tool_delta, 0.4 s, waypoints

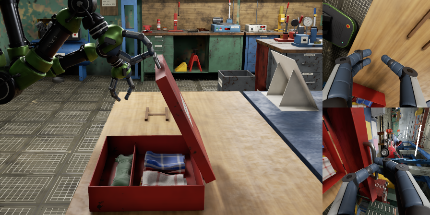R -35 143 1120, 95 33 0, 33 -95 0, 0, tips 0 -2 141, 12 3 144, -12 4 144. L -174 403 1626, 0 100 0, 88 0 47, 22, tips 0 20 145, 12 -19 147, -12 -19 146. Base. Camera 545, 0 27 96, 100 0 0

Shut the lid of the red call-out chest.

R499458465496500500500t500498502i500500500m500500501 L499501500500500500501t500501500i500500499m500500500 B500500500
